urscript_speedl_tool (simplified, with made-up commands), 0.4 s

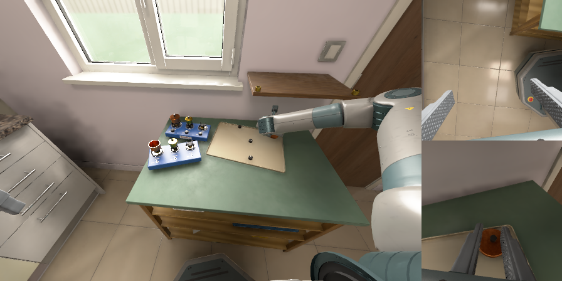R 364 509 633, 50 58 64, 79 0 -61, 30. L -505 324 113, 0 100 0, 99 0 17, 128. Base. Head -10 43. Camera 1349, 0 69 73, 100 0 0

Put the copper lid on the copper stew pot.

right: speedl(in_tool([0.003, 0.003, 0.007, -0.01, 0.00, 0.01]), a=5)
right: rq_move(196)
left: speedl(in_tool([0.000, 0.000, 0.000, 0.00, 0.00, 0.00]), a=5)
left: rq_move(0)
set_base([0.000, 0.000, 0.000])
set_head([0.00, 0.00])
